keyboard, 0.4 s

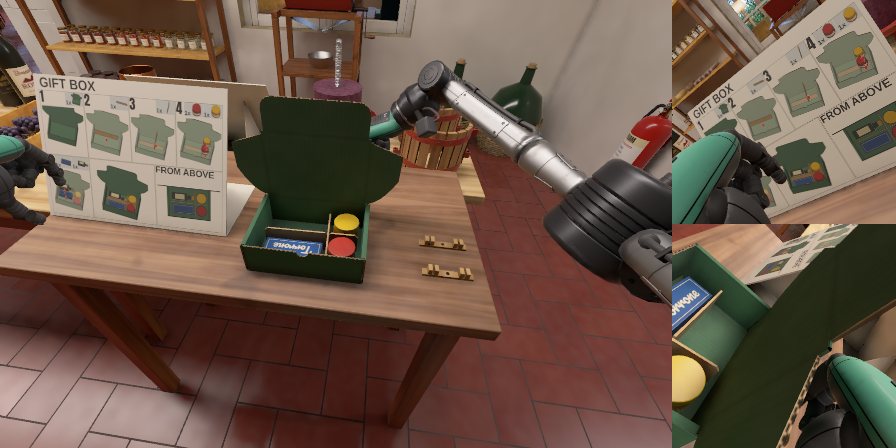R 68 364 554, -3 100 9, -98 -5 17, 9, tips 15 29 124, 16 63 126, 6 44 74, -10 41 65, -21 39 59. L -424 291 359, -1 96 26, 5 26 -96, 36, tips 15 -12 124, 15 -81 125, 6 -43 74, -10 -40 66, -22 -39 59. Base. Head -10 35. Camera 484, 2 68 73, 100 -2 0

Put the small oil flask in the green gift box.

R> r4 x9 thumb 1 11 -4 index 2 -10 -4 middle 0 0 -4 ring 0 0 -4 little 1 1 -4
